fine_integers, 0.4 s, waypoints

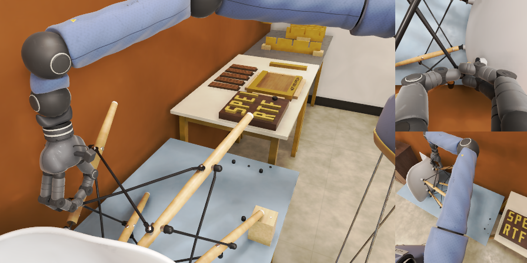R 946 -42 355, -4 14 -99, 48 87 11, 0, tips 0 -12 158, 15 4 157, -15 13 161. Base. Camera 686 528 889, -5 -86 -51, -100 6 0
94566,-4189,35451,-7628,-29651,-2014,0,0,-1233,15833,1517,423,15675,-1517,1272,16135,0,0,0

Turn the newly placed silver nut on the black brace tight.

94517,-4066,35394,-7803,-29600,-1971,776,0,-1702,15831,1517,1049,15773,-1517,1670,16127,-3,-6,-7
